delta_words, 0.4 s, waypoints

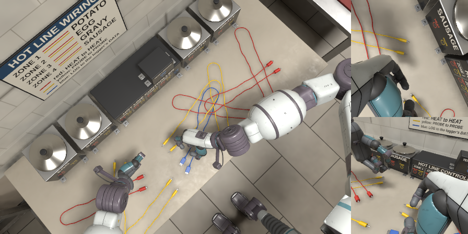R 28 1122 58, -23 91 -35, -81 2 59, 14, tips 24 34 134, 26 82 135, 8 54 93. L -156 1101 37, 55 45 71, 40 -88 25, 14, tips 24 -34 133, 26 -83 135, 8 -54 93. Base. Camera 1260, -2 98 17, 100 2 0

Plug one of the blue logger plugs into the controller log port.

R left 13 down 6 near 33 tipaway 1 ccw 3 open 1t500499500i500500500m500500500 L right 0 close 1t500500500i499500500m500500500 B500500500
